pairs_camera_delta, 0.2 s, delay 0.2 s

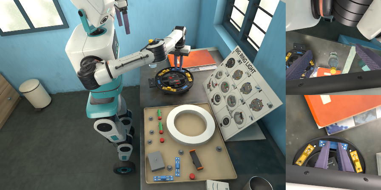R 241 -183 1148, 12 69 71, 90 22 -37, 21. L -117 -420 1055, 12 69 71, -40 -62 67, 128. Base. Camera 789, -11 -69 -71

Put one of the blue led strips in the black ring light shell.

R: position x=+0 y=+1 z=+1 rotation rx=-0.4 ry=-0.2 rz=+0.2 grip=+15 | base forward=+0 left=+0 turn_left=+0.0
